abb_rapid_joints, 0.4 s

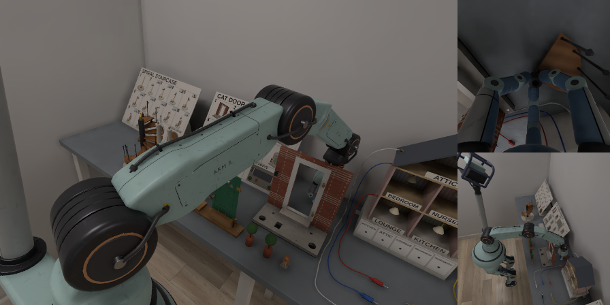R joints 17 59 54 2 59 35, 622 -193 829, 1 -1 -100, 60 -80 1, 15, tips 0 -13 146, 15 9 146, -14 8 146. Torso joints 270. Base. Camera -145 -269 1418, 72 45 -52, 58 -81 10
MoveAbsJ [16.5,59.3,53.9,2.4,58.6,35.2], vmax, fine, tool0;
g_MoveTo 15.2;
Set_thumb [0.0,-13.0,146.1];
Set_index [14.7,8.9,146.1];
Set_middle [-14.4,8.2,145.8];
Set_torso [270.2];
Set_base [0.0,0.0,0.0];

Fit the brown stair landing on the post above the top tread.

MoveAbsJ [16.7,55.0,54.1,2.4,62.7,35.2], vmax, fine, tool0;
g_MoveTo 0.5;
Set_thumb [0.0,-2.6,141.2];
Set_index [1.7,1.2,139.0];
Set_middle [-1.4,0.9,138.8];
Set_base [0.0,0.2,0.0];
